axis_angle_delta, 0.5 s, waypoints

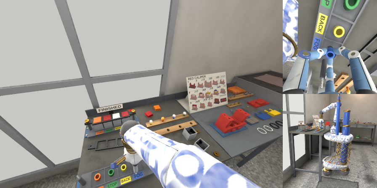R 246 159 916, 2 -3 -100, 100 6 2, 18, tips 0 -16 145, 15 9 145, -15 8 146. Base. Head -4 34. Camera 28 145 1464, 83 -5 -56, -6 -100 0

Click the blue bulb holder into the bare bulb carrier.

position: 0.0 -0.1 -1.8; rotation: 0.71 0.70 0.05 0.6; gripper: 3.8; thumb: 0.0 3.5 -2.7; index: -4.2 -2.4 -4.4; middle: 4.2 -2.5 -4.5
base: 0.0 0.0 0.0
